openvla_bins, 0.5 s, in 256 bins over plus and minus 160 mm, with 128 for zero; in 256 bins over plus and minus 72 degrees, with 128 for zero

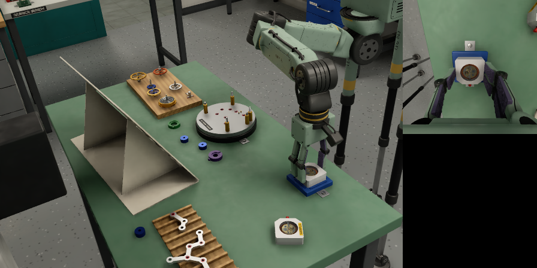R 263 81 1053, 9 82 56, -88 33 -34, 57. Camera 729, -9 -82 -56

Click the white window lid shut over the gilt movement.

128 130 129 128 128 128 102
